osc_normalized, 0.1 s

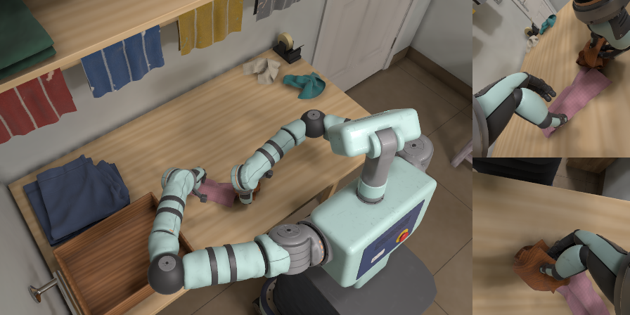R 397 119 849, 57 -49 -66, -50 44 -75, 5, tips 12 28 105, 18 44 104, 4 46 104. L 474 266 912, 0 0 -100, -56 83 0, 37, tips 13 -14 104, 18 -64 105, 3 -64 105. Base. Camera -114 575 2052, 44 -35 -83, -60 -80 2

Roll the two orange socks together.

[-0.012, 0.016, -0.007, 0.057, 0.074, -0.001, 1.00, 0.000, 0.000, 0.000, 0.000, 0.000, 0.000, 0.000, 0.000, 0.000, 0.000, 0.000, 0.000, 0.000, 0.000, 0.000, 0.09, 0.000, 0.000, 0.000, 0.000, 0.000, 0.000, 0.000, 0.000, 0.000, 0.000, 0.000, 0.000]
